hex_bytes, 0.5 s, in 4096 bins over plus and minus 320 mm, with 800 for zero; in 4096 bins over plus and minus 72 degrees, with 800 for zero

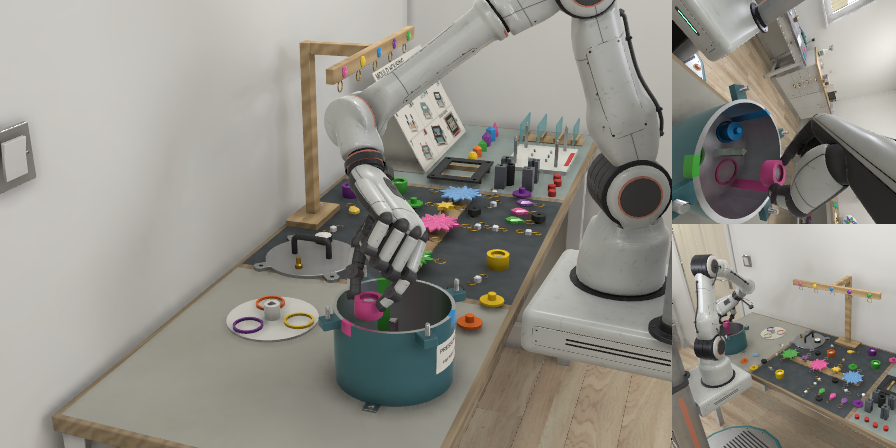R 38 623 1255, -37 84 -40, 74 0 -67, 21, tips 21 37 176, 21 94 178, 9 64 89, -14 61 79, -31 60 72. Base. Camera 790, -1 37 93, 100 3 0

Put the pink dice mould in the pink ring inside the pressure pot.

85D803893800800800F487F78037FE800800800800800800800800800800800800800800800
